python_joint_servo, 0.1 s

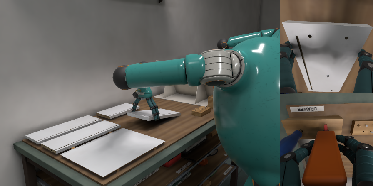R joints 79 105 -65 119 99 -75 -63, 406 -400 159, 10 1 -99, -13 99 0, 40, tips 0 -30 145, 12 28 146, -12 28 146. L joints 87 49 -67 94 -98 89 70, 504 128 68, 0 1 -100, 99 11 0, 126, tips 0 78 144, 12 -78 145, -12 -77 145. Torso joints 451. Base. Camera -387 979 480, 71 -66 -24, -68 -73 -3
right.servo_j([1.380, 1.829, -1.135, 2.069, 1.730, -1.302, -1.094])
right.gripper.move(0.040)
right.move_thumb(0.000, -0.030, 0.145)
right.move_index(0.012, 0.028, 0.146)
right.move_middle(-0.012, 0.028, 0.146)
left.servo_j([1.512, 0.850, -1.172, 1.641, -1.706, 1.556, 1.214])
left.gripper.move(0.126)
left.move_thumb(0.000, 0.078, 0.144)
left.move_index(0.012, -0.078, 0.145)
left.move_middle(-0.012, -0.077, 0.145)
torso.move(0.451)
base.move(0.000, 0.000, 0.000)

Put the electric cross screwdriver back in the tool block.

right.servo_j([1.381, 1.830, -1.134, 2.070, 1.732, -1.303, -1.094])
right.gripper.move(0.048)
right.move_thumb(0.000, -0.035, 0.146)
right.move_index(0.012, 0.034, 0.146)
right.move_middle(-0.012, 0.034, 0.146)
left.servo_j([1.511, 0.851, -1.171, 1.642, -1.706, 1.555, 1.214])
left.gripper.move(0.123)
left.move_thumb(0.000, 0.063, 0.148)
left.move_index(0.012, -0.067, 0.149)
left.move_middle(-0.012, -0.066, 0.149)
